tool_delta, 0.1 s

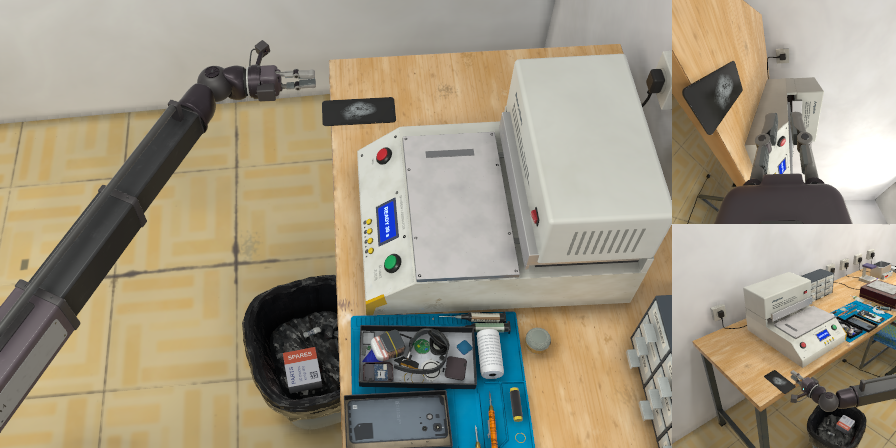R -110 1209 1151, 100 0 2, 0 -100 0, 14. Camera 2067, -4 84 55, 100 5 0

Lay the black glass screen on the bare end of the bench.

R501495505504500501497
